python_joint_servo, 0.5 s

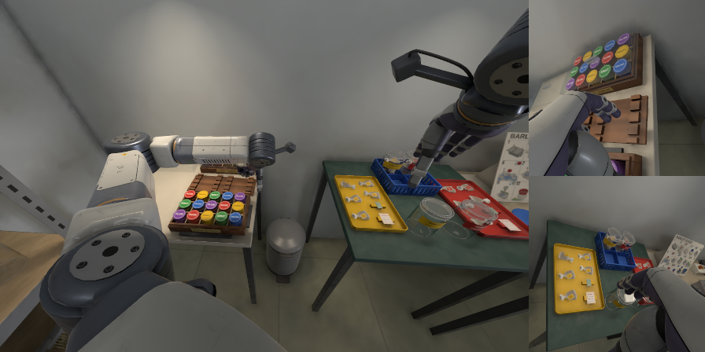R joints 117 21 -85 100 -99 93 -101, 520 -1 335, 0 0 -100, 100 0 0, 96, tips 15 -12 123, 21 106 124, 4 106 125, -13 107 122, -28 104 102. L joints 76 72 -79 123 52 -106 110, 466 397 103, -2 0 -100, -42 -91 0, 81, tips 15 0 124, 24 -95 126, 6 -97 125, -10 -40 66, -21 -39 60. Torso joints 642. Base. Camera 116 54 543, 58 49 -65, 64 -77 0
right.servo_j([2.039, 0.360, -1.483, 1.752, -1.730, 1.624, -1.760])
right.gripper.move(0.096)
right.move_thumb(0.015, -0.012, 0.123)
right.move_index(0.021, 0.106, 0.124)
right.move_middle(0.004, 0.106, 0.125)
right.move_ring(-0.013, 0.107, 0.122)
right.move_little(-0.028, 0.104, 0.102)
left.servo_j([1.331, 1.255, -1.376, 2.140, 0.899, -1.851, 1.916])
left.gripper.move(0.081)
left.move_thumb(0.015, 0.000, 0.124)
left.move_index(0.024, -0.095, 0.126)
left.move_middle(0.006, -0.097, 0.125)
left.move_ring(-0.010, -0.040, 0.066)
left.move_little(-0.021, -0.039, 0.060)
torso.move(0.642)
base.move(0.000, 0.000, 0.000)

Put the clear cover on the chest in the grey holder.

left.servo_j([1.275, 1.554, -1.356, 2.055, 0.851, -1.516, 1.545])
left.gripper.move(0.038)
left.move_thumb(0.015, -0.023, 0.125)
left.move_index(0.024, -0.073, 0.126)
left.move_middle(0.006, -0.073, 0.125)
